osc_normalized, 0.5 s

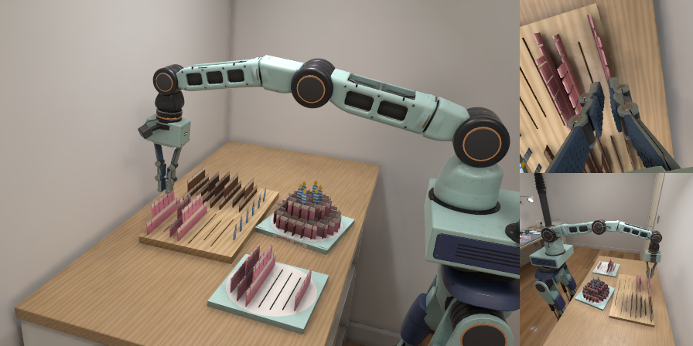R 752 -10 124, 6 -1 -100, 100 -4 6, 10. Base. Camera 206 1111 669, 23 -90 -37, -96 -28 6

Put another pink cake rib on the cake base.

[0.051, 0.002, -0.015, 0.016, -0.027, 0.014, 0.86, 0.000, 0.000, 0.000]
